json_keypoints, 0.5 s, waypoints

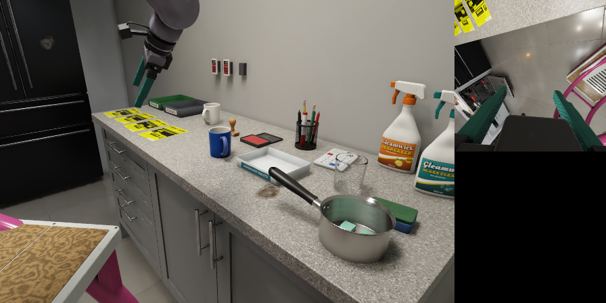R 243 520 268, -56 24 -79, 34 -81 -48, 80. Camera 573 -203 395, -12 92 -37, 99 12 -2
{"arm": {"points": [310.0, 491.5, 362.9, 226.1, 560.7, 291.7, 259.9, 479.8, 243.5]}}

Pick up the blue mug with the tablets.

{"arm": {"points": [352.5, 541.6, 332.1, 279.5, 605.6, 245.6, 352.5, 552.6, 202.6]}}
